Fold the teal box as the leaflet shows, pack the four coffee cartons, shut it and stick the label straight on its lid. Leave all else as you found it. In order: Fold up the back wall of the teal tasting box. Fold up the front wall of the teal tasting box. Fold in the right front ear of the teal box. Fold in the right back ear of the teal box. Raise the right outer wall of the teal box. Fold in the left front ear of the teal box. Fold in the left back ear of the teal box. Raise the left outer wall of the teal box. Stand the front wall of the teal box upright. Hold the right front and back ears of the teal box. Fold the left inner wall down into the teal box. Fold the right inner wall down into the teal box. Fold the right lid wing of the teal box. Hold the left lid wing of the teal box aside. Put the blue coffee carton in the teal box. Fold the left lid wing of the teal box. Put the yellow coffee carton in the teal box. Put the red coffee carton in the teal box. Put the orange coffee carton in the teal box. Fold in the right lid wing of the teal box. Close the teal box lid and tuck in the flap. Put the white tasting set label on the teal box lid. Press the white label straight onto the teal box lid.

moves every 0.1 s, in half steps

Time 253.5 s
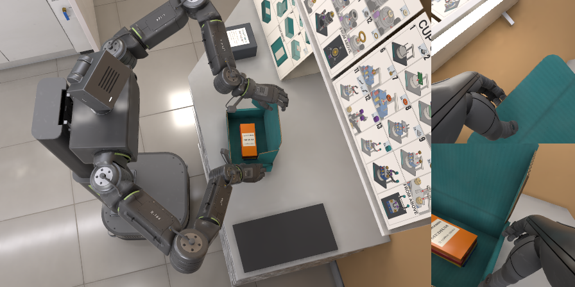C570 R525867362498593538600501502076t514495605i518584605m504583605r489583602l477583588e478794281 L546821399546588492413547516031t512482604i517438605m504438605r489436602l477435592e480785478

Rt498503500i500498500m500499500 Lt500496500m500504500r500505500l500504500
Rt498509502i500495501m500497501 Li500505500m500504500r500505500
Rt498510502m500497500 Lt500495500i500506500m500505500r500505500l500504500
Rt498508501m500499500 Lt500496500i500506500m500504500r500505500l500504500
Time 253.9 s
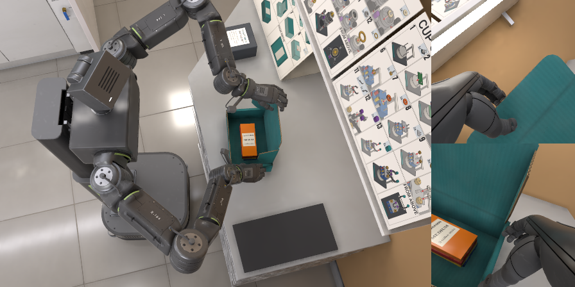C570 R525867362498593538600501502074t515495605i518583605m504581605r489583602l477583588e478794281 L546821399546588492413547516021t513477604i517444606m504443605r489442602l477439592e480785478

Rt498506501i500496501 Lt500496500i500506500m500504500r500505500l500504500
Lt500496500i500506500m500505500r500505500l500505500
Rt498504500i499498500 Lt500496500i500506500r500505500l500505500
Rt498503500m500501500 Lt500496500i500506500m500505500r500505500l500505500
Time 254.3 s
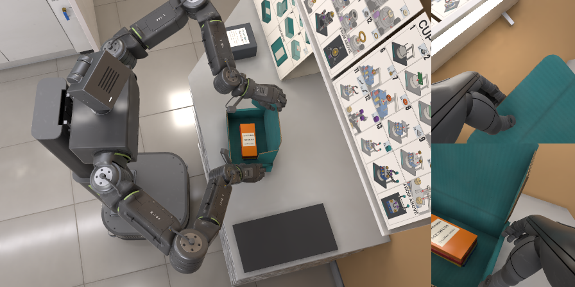C570 R525867362498593538600501502074t514495604i518583605m504581605r489583602l477583588e478794281 L546821399546588492413547516010t513473604i517452606m504448605r489449602l477445592e480785478

Lt500496500i500507500m500505500r500505500l500506500
Lt500496500i500506499m500505500r500505500l500506500
Ri500499500 Lt500501500i500502499m500505500r500505500l500506500
Rt498503501 L500500503m500505500r500505500l500506500
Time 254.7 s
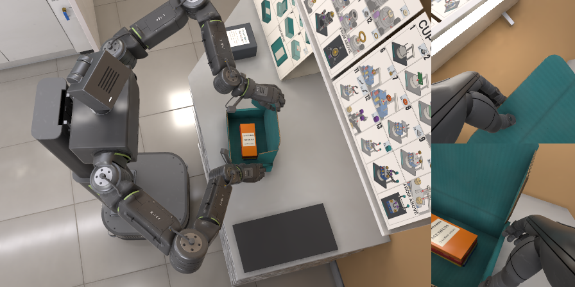C570 R525867362498593538600501502075t514495604i518583605m504582605r489583602l477583588e478794281 L546821399546589492413547516006t513473605i518454606m504454605r489455602l477453592e480785478

Lt500500499m500505500r500504500
Lt501486496i500508498m500501499r500505500l500505500
Rt498502500 Lt502476491i499513495m500502497
Rm500501500 Lt503469486i498518492m500504496
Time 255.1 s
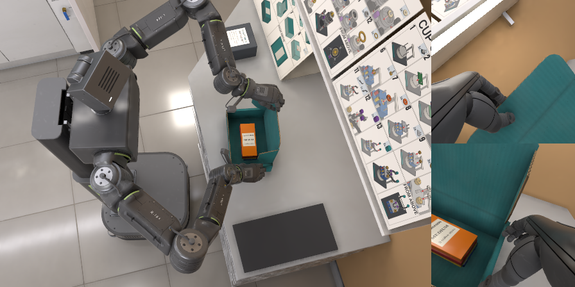C570 R525867362498593538600501502075t514495604i518583605m504582605r489583602l477583588e478794281 L546821399546589492413546516000t514469604i518456606m504458603r489460602l476458592e480785478

Lt503472486
L498500501499500496500r500501500l500501500
L487502502497500482500i498518492
L476508501493500468500t502474487e498528511
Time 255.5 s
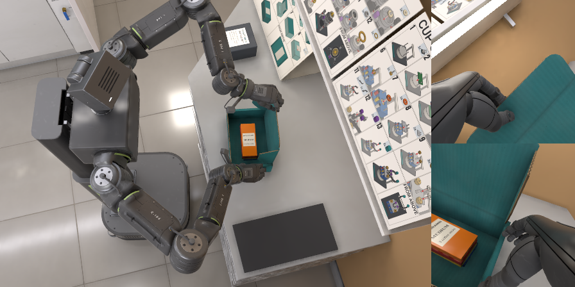C570 R525867362498593538600501502076t515494604i518583605m504583605r489583602l477583588e478795281 L545821399550586491415551515000t514468604i517456606m503458603r489461603l476459592e480786478

L471516502492500456500i498518491e500542513
L475524504491500452500e503552508
L478532504491500452500
L484538505490500453500i499519491m501505498r501504498
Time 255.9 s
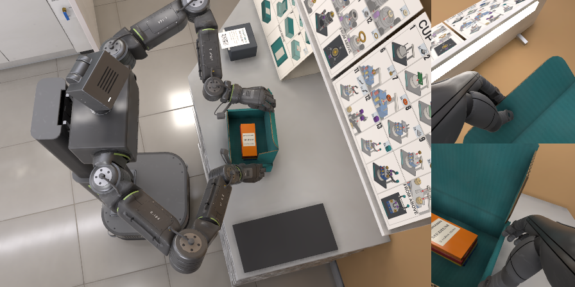C570 R525867362498593538600501502075t515495604i518583605m504583605r489583602l477583588e478794282 L541823398572568488433573512000t513466603i517455606m503457603r489460603l476459592e480793480

L488544504490500453500t502476488l501502499
L494548502491500454500t502478489i499520490m500507496r502506497e502596499
L496550501491500454500t503476488i499518492m500505498r501505498l501502499e495614496
L497552502491500454500e485626494
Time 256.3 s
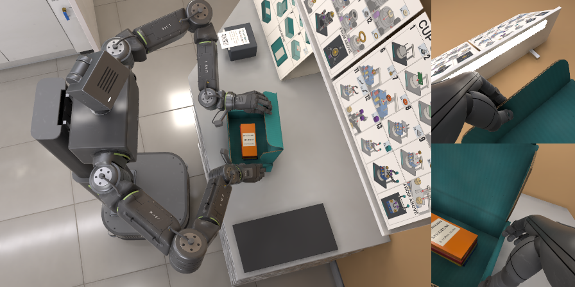C570 R525867362498593538600501502075t515495604i518583605m504583605r489583602l477583588e478795282 L540828398588545485456589508000t513466603i517456606m504456604r489458604l476459592e481808480

L501552504490500453500e478622491
L505556504490500453500e475616484
L510558503491500452500t504474486i500516493l500501500e475608476
L510556503492500456500e474598472
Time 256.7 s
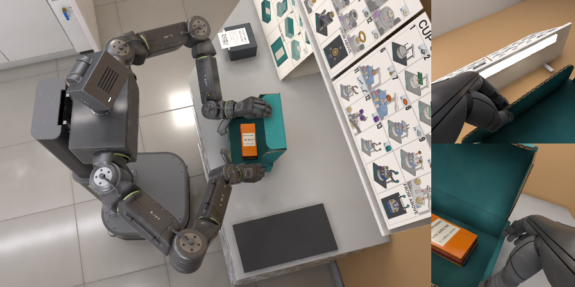C570 R525867362498593538600501502075t515495604i518583605m504583605r489583602l477583588e478795282 L541834398596521483480598504000t513467604i516457605m504456604r488457604l476459592e477828478

L505544504493500470500e480568477
L502528503495502486500i500515493r503509496l500500499e488536487
hold
Lm499508496r503512494
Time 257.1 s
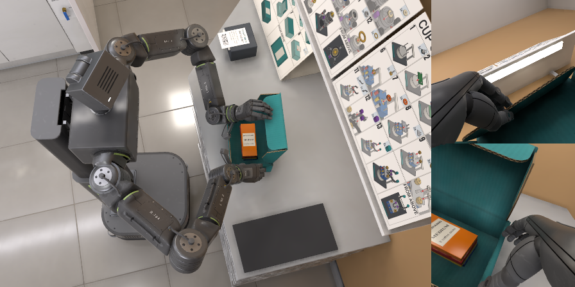C570 R525867362498593538600501502075t515495604i518583605m504583605r489583602l477583588e478794282 L541838399598505483495600502000t513467604i520456606m505454605r488454605l476458592e475836475

hold
L501512502
hold
L500510503499500508500t504479490i496512495m501506497r503508496l500501500
L492496503501500522500t501493498i498504499m501502499r501503499l500501500e488502517
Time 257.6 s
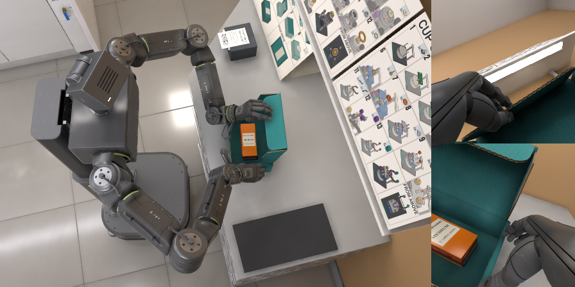C570 R525867362498593538600501502075t515495604i518583605m504583605r489583602l477583588e478794282 L541838398598506483494600502000t512467604i519455606m503454605r488454604l476457592e475836475

L481480502504500535500t500501500i501500500m500499500r500499500l500499500e480500530
L471464502505500544500t500502500i501500499l499498500e476496535
L466454501506500545500t500502500i502497500m499498500r500498500l500498500e481494532
L464448499508502547500t500502500i501497500m500497500r500497500l500497500e488490521
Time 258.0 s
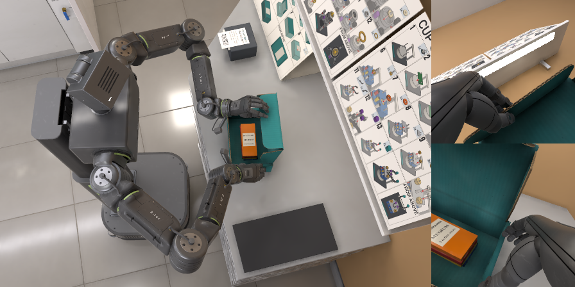C570 R525867362498593538600501502075t515495604i518583605m504583605r489583602l477583588e478795281 L537832398594531484470595505004t513470604i520455606m502452605r487453604l476456592e471835480

L468446497508502547500t500505500i501491499m500494500r501493499l500493500e497488512
L481442494508506544500t500510500i500484499m500490500r501490499l500485500e508480501
L499436488510510540500t500515500i498481498m501487500r501488499l500483500e521468494
L526430481510516537500t500517500i498482499m501485500r501487499l501482500
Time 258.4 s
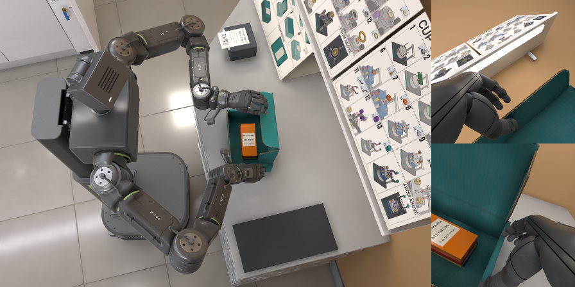C570 R525867362498593538600501502075t515495604i518583605m504583605r489583602l477583588e478795281 L534823397582555483446584512030t512482604i520438605m503440605r489441603l476439592e472832481

L548424474510522537500t500518500i498483500m501484500r501485499l499482499
L561420472510524537500t500517500i499486500m500484500r501482499l500486498
L562420473508524534500t500513499i499491500l501492498
L544440482505518524500t500509499m500494500
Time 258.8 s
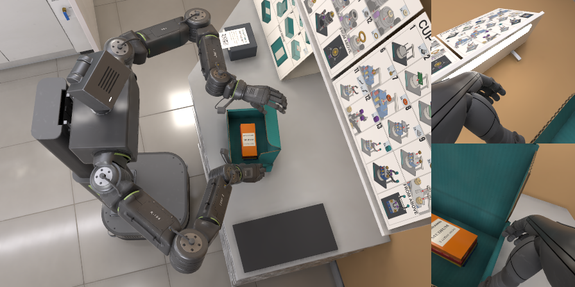C570 R525867362498593538600501502075t515494604i518583605m504583605r489583602l477583588e478795281 L544810391565572477432569525067t512502604i518422605m503423605r490422602l476423591e480818479

Lt500502500
Lt500498500
Lt500496501
hold
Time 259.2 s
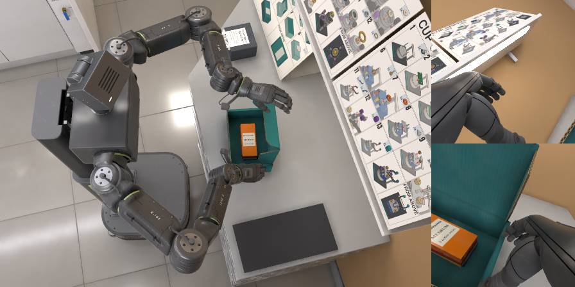C570 R525867362498593538600501502075t515494604i518583605m504583605r489583602l477583588e478795281 L545808391563574476431567527067t512501604i518422605m503422605r490421602l477423590e481814478

hold
hold
hold
L501502504
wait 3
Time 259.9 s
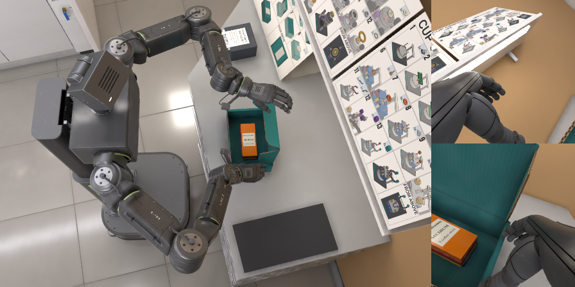C570 R525867362498593538600501502075t515494604i518583605m504583605r489583602l477583588e478795281 L545808391563574476431567527066t512500605i518422605m503422605r490421602l477423590e481814478

L524534499505500514500
L543564498509500526500
L530576497511500532500e511498482
L498566497512500529500e507494490
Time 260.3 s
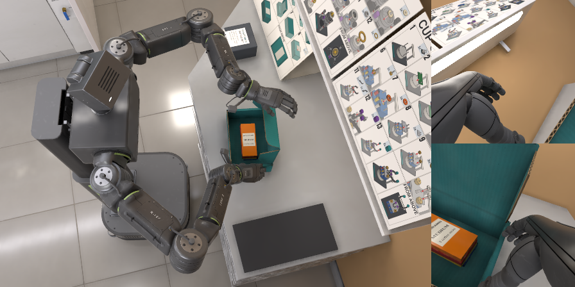C570 R525867362498593538600501502075t515495604i518583605m504583605r489583602l477583588e478795281 L550815391556580479425560529066t512500605i518422605m503421605r490421602l477423590e483815475

L462548496509500526500
L441534494509502526500
L431528494508502524500
L429526495511500524500t501501499e502480503
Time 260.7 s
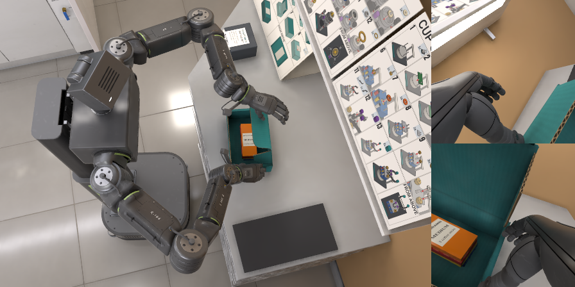C570 R525867362498593538600501502076t515494604i518583605m504583605r489583602l477583588e478795281 L542824390540590484416544533064t512499605i518422605m503421605r490421602l477423590e483814475

L434532495511500524500t501502499e504462505
L438540494511500524500e506450501
L442548496509500526500t501504500e504448499
L445552496509500526500t501504500e505450496
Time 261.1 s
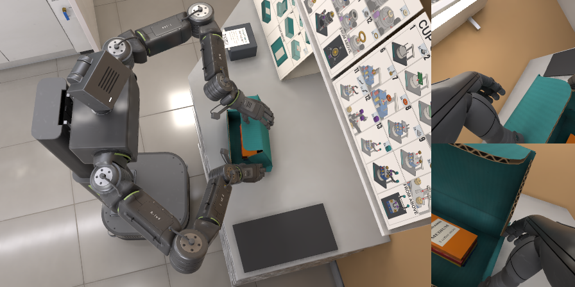C570 R525867362498593538600501502075t515494604i518583605m504583605r489583602l477583588e478795281 L530831388527596490411529535065t512499604i518422605m503421605r490421602l477423590e483807476

Re503514500 L449554498508500524500e504450495
L450554497510500523500e506454488
L459566498510500523500t500499500e506466488
Rt499499500i500501500 L474580499511500524500m501504501e508482484
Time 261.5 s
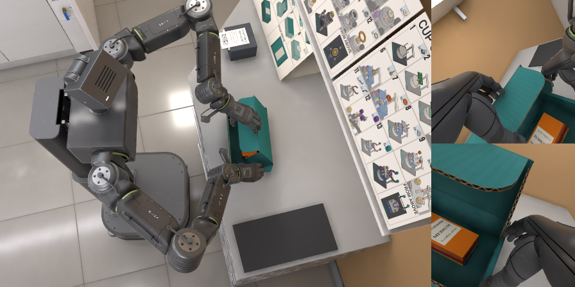C570 R524867363498593538600501502072t513498605i518582605m504583605r489583602l477583588e478795282 L519837388518598494409519536068t513501604i518422605m503420604r490421602l477423590e484798475

L497586500508500521500e508500484
Rt499499500 L509568498504500515500m500501501
L508556501501500504500t499498500m500499500
L506554505498500497500i500502501m500499500
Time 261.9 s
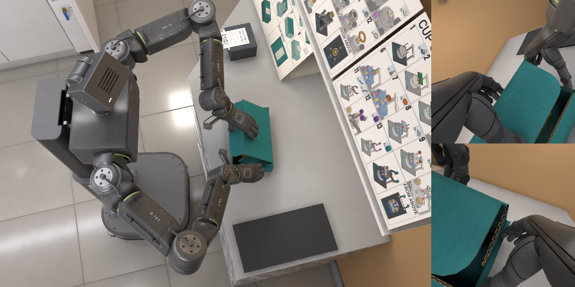C570 R525867362500593538600499502075t514493604i518580606m504583605r489583602l477583588e478796281 L519850388509600497407509536069t513503604i518420605m503422605r490421602l477423590e485799473

Rt498503501i499505500 L501556504494500485500t499496501
L494552505492500479500i500504501
Rt497503500i499505499 L492536503492500483500t498494501
Ri499502499 L494520502t499492501i500503501m500501500r500504500l500501501
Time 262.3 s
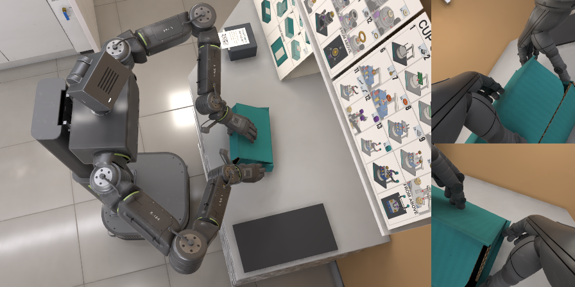C570 R525867362499593538600500502077t514493604i518584606m504583605r489583602l477583588e478796281 L519859388518598493409519536071t514504604i518419605m504421605r490421602l477423590e484807474

Ri499504498 Lt499488501i500504501m500502500r500505500
Rt497505501i499505498 Lt499489501l500502501
Ri499505497 Lt499491501m500503500
Rt497506501i499505497 Li499505500
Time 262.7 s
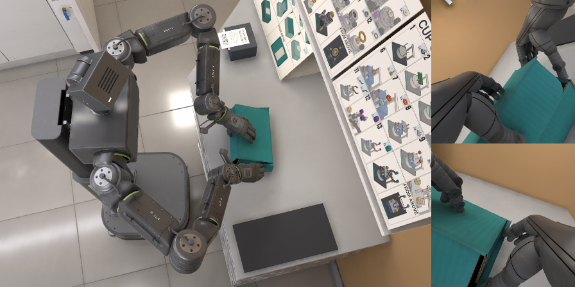C570 R525867363499593538600500502077t513493604i517584606m504583605r489583602l477583588e478796281 L518859388519598493409520536067t514500605i518419606m503421605r490426602l477424591e484808475

Ri500505496
Rt497506501 L502500503500502500500
Ri500503496 L504486505502504503500
Rt497507501i500501498 L509472508504506509500i500504501
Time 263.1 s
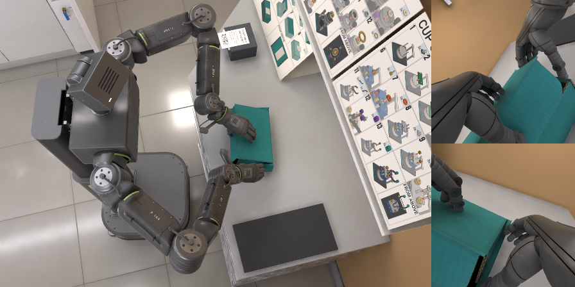C570 R525867363498592538600501502079t513493604i517588602m504583605r489583602l477583588e478795281 L519859388519598493409520536066t514500605i518420605m503422605r490426602l477424591e484807475

Ri500497502 L520474507506504515500i500505501m500503500
Rt496509501i500496503 L528490507505502514500t497494500m500501500r500501500e504476495
Rt496509502i500496503 L516516505499502498500t496497500i500503500e500502497
Rt497507501i500494502 L498530504492502483500t497498500i500501500m500499500e491532512
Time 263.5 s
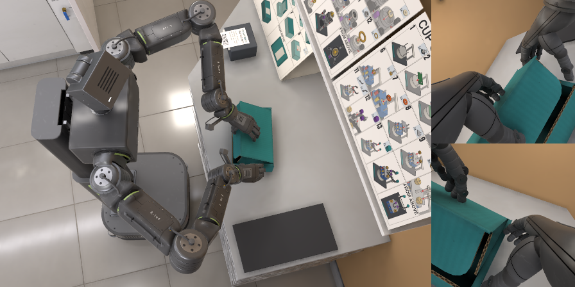C570 R525868363499593538600500502073t510500605i518588603m504583605r489583602l477583588e478796281 L522857389512599495409513538063t513499605i517422606m503424605r490426602l477424591e484803475

Rt501498500i500493503 L488530501493502480500t500498500e491538512
Rt503495499i499492503 Lt500498500i501499500m500499500e495524506
Ri499491502 Lt500498500
Ri499491502
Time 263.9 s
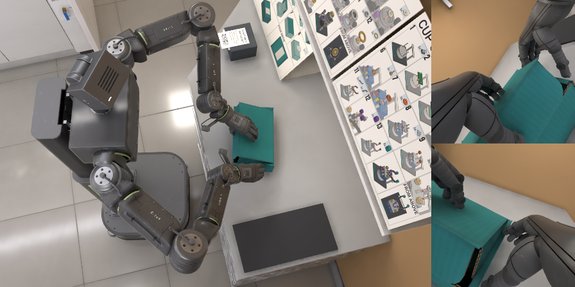C570 R525868363501593538600498502075t512497605i518587605m504583605r489583602l477583588e478796281 L521860389521597492410522538066t513500605i517421605m503422605r490427602l477424591e483808476

Ri499490502 L500504500t500499500
Rt500499500i499490502 L498502501
Ri499489502 L495492504499504498500
Ri499489502 L490480507499508498500i500501500
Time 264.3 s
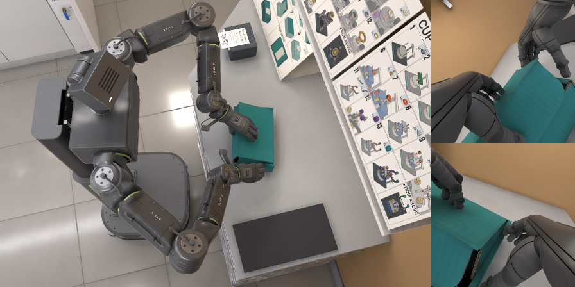C570 R525868363501593538600498502076t512496604i518586605m504583605r489583602l477583588e478797281 L520860389521597492411522539067t513501604i518420605m503422605r490427602l477424591e483808477

Ri499488502 L489468508500510503500
L492464509503510508500
Ri499488501 L499462506508508514500
Ri498487501 L506462501510504520500e508448487
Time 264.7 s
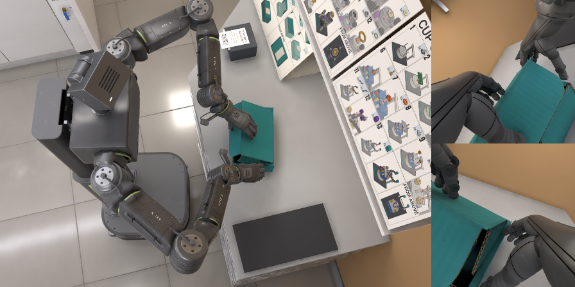C570 R526868363501593538600498501076t512495604i518586605m504583605r489583602l477583588e478797281 L519853390515599493412517544066t514500604i517421605m503423605r490427602l477424591e482803479

L507472500508502517500e508458484
Ri498486502
hold
Ri498486502
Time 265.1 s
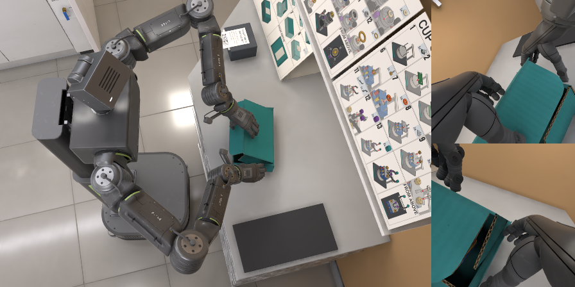C570 R526868363501593538600498502076t512495604i518585604m504583605r489583602l477583588e478796281 L520851390509599495411510545066t514500604i517421605m503423605r490427602l477424591e482798477

Ri498485502
Ri499485503
Ri499484503
L497500500
Ri498484502
Ri498484502
hold
Ri499483502
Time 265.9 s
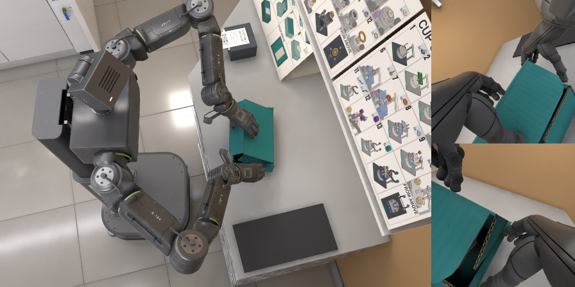C570 R526868363502593538600498502075t512495604i518584605m504583605r489583602l477583588e478796281 L520851390509599495411510545065t513500604i517421605m503423605r490427602l477424591e483798477

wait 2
R494494505499502506500
R496482508499506506500 L497498502
R500484513501512504500i499485501
R502496513500518503500i500495500 L497500502500500497500
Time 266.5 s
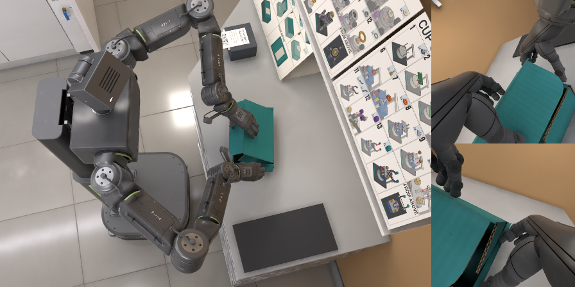C570 R526866364501593538600499498067t512495604i517568607m504583605r489583602l477583588e478795282 L520851390509599495411510545065t513500604i517421605m503423605r490427602l477424591e482798477

R503512510i501510499 L495502504495500486500m500499500r500494500l500496498
R499522506i501515499e514508515 L492504503488500477500
R498520501i501515498e508510511 L494510505483500470500
Ri500515497e506506508 L501518504483500470500t499501500
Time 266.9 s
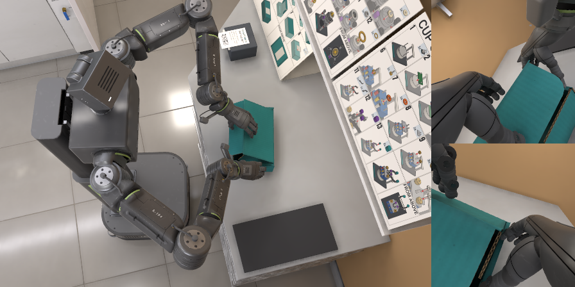C570 R526867364503593538600499492073t514495605i518579606m504583605r489583602l477583588e480796284 L519851390520597490413522544066t513500604i517421605m503422605r490421602l478423591e481801480

Ri500506498 L511528504489500478500
Ri500501500 L517532502
Rt497502500i500498501 L514536502497500492500t499498500
Ri500497501 L508536501497500492500
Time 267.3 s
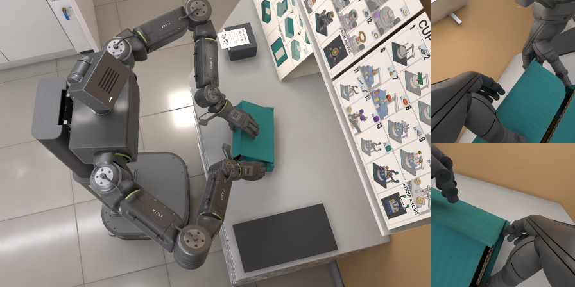C570 R527867364501593538600502492077t515494604i518585605m504583605r489583602l477583588e480795284 L521856390529595486416532543069t514503604i517421605m503422605r490421602l478423591e480808481

Rt496503500 L504526502
Lt498496501
Ri499496501 Lt498495501
Rt495504501
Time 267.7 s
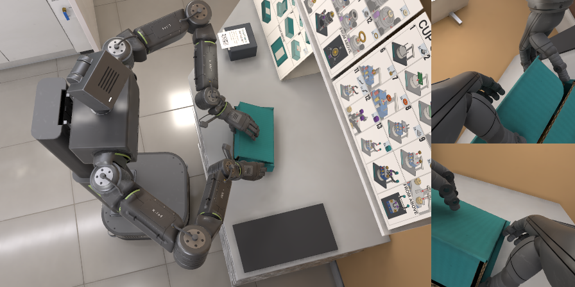C570 R526867364502593538600501492077t514494604i518585605m504583605r489583602l477583588e480796284 L522859391531594485416535542069t514502604i517421605m503422605r490421602l478423591e479811481

Lt497495500
Ri500495501 Lt497494500
R495514504t495505501
Ri500495501
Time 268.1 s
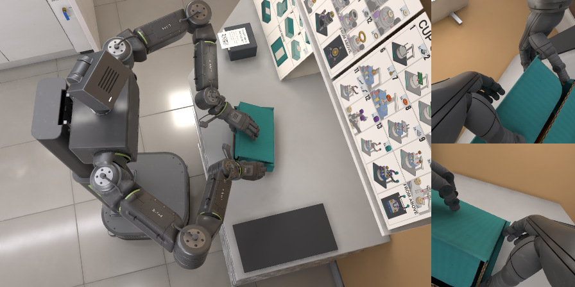C570 R527867364502593538600501492077t514494604i517584605m504583605r489583602l477583588e480796284 L522859391531594485416535542066t513500604i517421605m503422605r490421602l478423591e479811482

Rt494505501i500495501 Lt498495501
Rt494505500i500495501 L501502502
Rt494505500 L496510501502500506500
Ri500494501 L487522500506500511500e507494492
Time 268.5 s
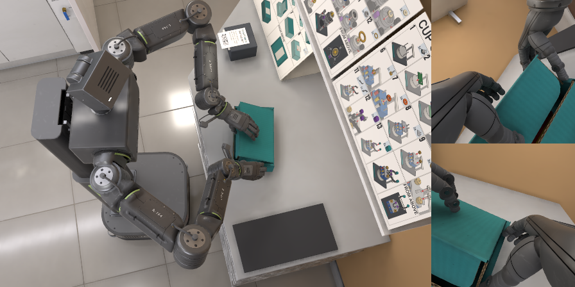C570 R526867365502592538600501492076t513495604i517584605m504583605r489583602l477583588e480796284 L522859391531594485416534542065t512499605i517421605m503422605r490421602l478423591e479811481

L476520498
Rt494506500 L466510495t499497500
L459506496501502504500t499498500
Rt494507501 L458508497502502506500t501502500i501504501
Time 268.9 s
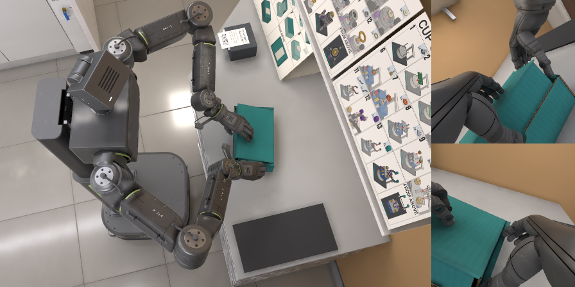C570 R526867365502592538600501492076t513494604i517584605m504583605r489583602l477583588e480796284 L516862390527596487415530543064t511496605i517419605m503420605r490421602l478423591e480811480

L460518497506502511500t501504499
Rt494508501 L467526500508500517500i501505501
L474530499510500520500t501502500m500503501
Rt493508501i500494501 L484530502510500520500i500504501m500503500e511492484
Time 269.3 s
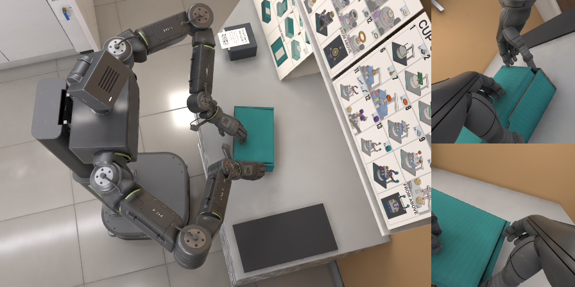C570 R526867365502592538600501492076t513494604i517584605m504583605r489583602l477583588e480796284 L510866390518598491413520544066t512500604i518422606m503420605r490421602l477422591e481812479

L491522502508500514500
L496512501504500509500m501503500
Rt493508501 Li500500499
L500502500i500499499
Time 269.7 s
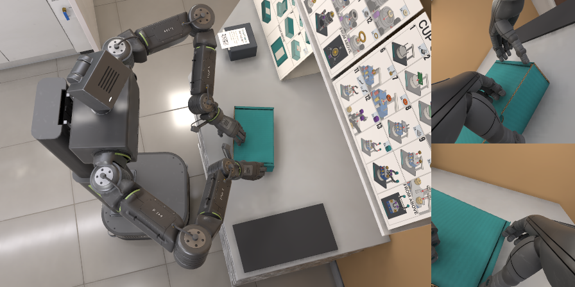C570 R526867365502592538600501492075t513495605i517583605m504583605r489583602l477583588e480796284 L509868390513599494412514545065t513500605i518424605m504422605r490421602l477422590e482811478

Rt493509500 Li500498499
R497512502t495507500i501494501m500498500r500498500 L500500500i500502500m500503500r500502500l500502501
R497480502t499506500i500493500m500495500r500494500l500497501 L502472506t500494500i500508500m500507500r500507500l500508501
R500438503t499507500i500494500 L508436514499498498500t500490500i500513500m500512500r500512500l500512501
R504416505498494494500t501506500i500495500m500495500r500494500 L512430546497494492500t500490500i500512500m500512500r500512500l499512500
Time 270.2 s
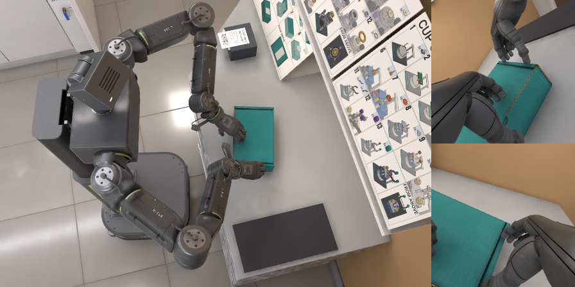C570 R527864365502593538600501492065t512500604i518577605m504579605r489578602l477580589e480794284 L510864391512599494412514544053t513495605i518430605m504429605r490428602l478430592e481809479

R504424505496482491500t501505500i500495500m500495500r500495500l500497502e486450495 L512452583494488485500t500491500i500511500m500512500r500512500l499505500e445476576
R505450506492470489500t501505500i500495500m500495500r500495500l500492502 L512478613493484480500t500491500i500505500m500505500r500505500l500505500e419496595
R510470510490462487500t500505500i500495500m500495500r500495500l500489502 L515490626492482479500t500491500i500504500m500505500r500505500e403502597
R514482509490460487500t500505500i500495500m500495500r500495500l500492501 L515494626492480479500t500494499i500504500r500503500l500503500
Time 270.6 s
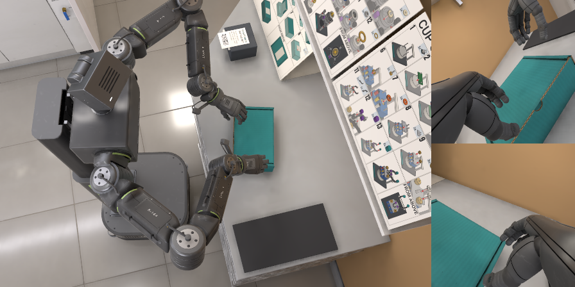C570 R527854365503594535600496504055t513505604i518573605m504574605r490573602l477574591e478786283 L513858404521597491410523538034t513485605i518440605m504439605r490438602l477437592e469806493

R516486508490458487500t500505500i500495500m500495500r500495500l500494500 L513494625493480478500t500499500i500501500m500501500r500501500l500501500
R514488505490458487500t500505500i500495500m500495500r500495500l500495500 L505494624494478475500t500495499i500502500m500501500r500501500
R512488506490458487500t500505500i500495500m500495500r500495500l500495500 L496496625494474472500t500499500i500499500
R512488506490458487500t500504500i500495500m500495500r500495500l500495500e502490506 L489496626494472472500
